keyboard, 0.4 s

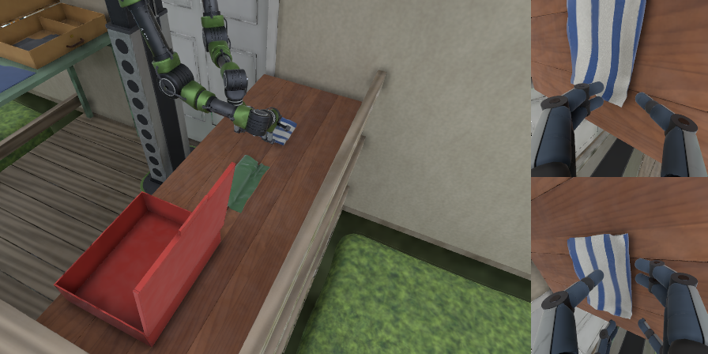R 67 914 1099, 16 89 42, -43 45 -78, 44, tips 0 -31 145, 12 30 147, -12 30 147. L -50 915 1158, 28 87 42, -36 50 -79, 44, tips 0 31 145, 12 -30 147, -12 -30 147. Base. Camera 973, 3 73 68, 100 -4 0

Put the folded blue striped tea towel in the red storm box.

R> d1 r1 w4 k13 q1 j7 L> r2 w4 k14 e1 j7
